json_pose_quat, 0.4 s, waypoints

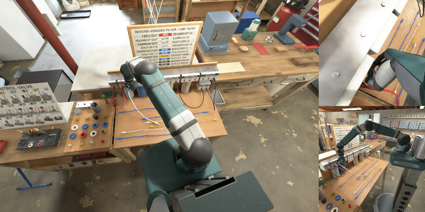R 699 192 198, 28 57 -77, -25 -73 -63, 1, tips 18 34 106, 19 56 108, 7 45 63. Base. Head -18 58. Camera 4 152 980, 50 -16 -85, -31 -95 0
{"arm": {"position": [0.699, 0.192, 0.198], "rotation": [0.326, -0.926, 0.167, -0.091], "gripper": 0.001, "thumb": [0.018, 0.034, 0.106], "index": [0.019, 0.056, 0.108], "middle": [0.007, 0.045, 0.063]}, "base": [0.000, 0.000, 0.000], "head": [-0.314, 1.017]}

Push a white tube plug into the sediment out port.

{"arm": {"position": [0.714, 0.193, 0.200], "rotation": [0.327, -0.926, 0.167, -0.092], "gripper": 0.000, "thumb": [0.020, 0.053, 0.095], "index": [0.023, 0.037, 0.095], "middle": [0.007, 0.044, 0.063]}}
